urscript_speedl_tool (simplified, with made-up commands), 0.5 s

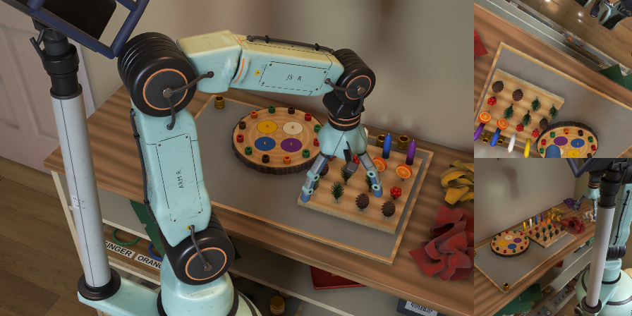R 166 911 916, 0 100 0, -89 0 45, 142, tips 0 -82 147, 71 41 147, -71 41 147. Base. Camera 1258, -3 68 73, 100 4 0

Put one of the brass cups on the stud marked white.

speedl(in_tool([0.000, 0.000, 0.000, 0.00, 0.00, 0.00]), a=5)
rq_move(0)
set_thumb([0.000, 0.000, 0.000])
set_index([0.000, 0.000, 0.000])
set_middle([0.000, 0.000, 0.000])
set_base([0.059, 0.002, -0.001])
